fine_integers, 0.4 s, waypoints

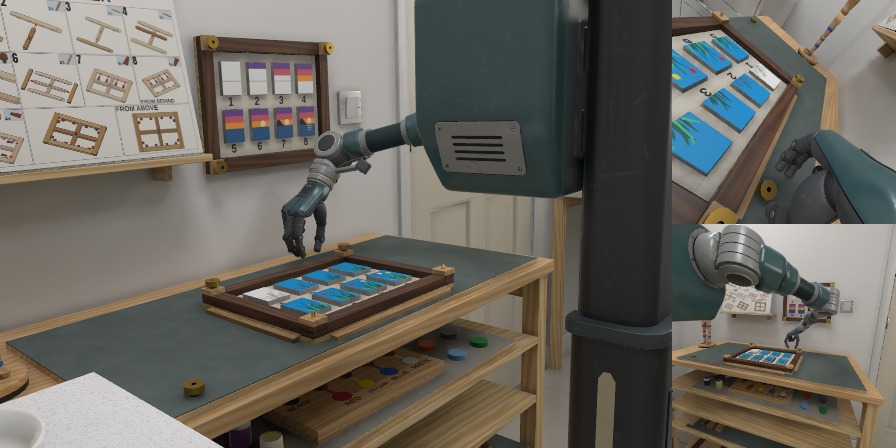R 613 -184 58, 0 1 -100, 0 100 1, 35, tips 15 22 124, 23 72 126, 6 72 126, -10 40 66, -22 39 59. Base. Camera -318 698 357, 68 -71 -19, -73 -69 -4
61301,-18419,5811,-38,-31386,-79,3492,1466,2197,12436,2335,7195,12565,635,7183,12552,-1001,3979,6581,-2158,3912,5939,0,0,0

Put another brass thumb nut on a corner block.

61304,-18315,2802,-55,-31473,36,3505,1483,2205,12438,2331,7189,12567,633,7188,12548,-1003,3983,6596,-2141,3870,5903,-1,-2,1
